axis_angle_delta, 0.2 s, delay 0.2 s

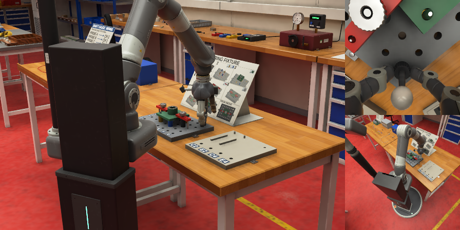R 564 -102 47, 0 0 -100, 98 20 0, 23, tips 0 -25 176, 30 119 162, 0 21 178, -30 118 163. Base. Camera -1105 -778 674, 85 42 -32, 44 -90 -3

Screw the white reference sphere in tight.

position: 0.0 0.0 0.0; rotation: 0.00 -0.01 -1.00 51.1; gripper: 0.7; thumb: 0.0 1.4 -0.5; index: 0.0 -1.1 0.8; middle: 0.0 -2.0 -0.8; ring: 0.0 -0.9 0.6
base: 0.0 0.0 0.0
